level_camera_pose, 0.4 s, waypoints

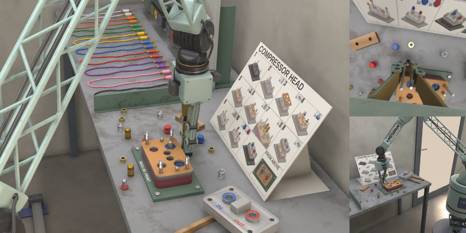R 63 890 1376, 0 100 0, 29 0 -96, 11. Base. Camera 930, 1 50 86, 100 -3 0
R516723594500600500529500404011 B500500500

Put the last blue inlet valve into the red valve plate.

R515708592500600500559500419008
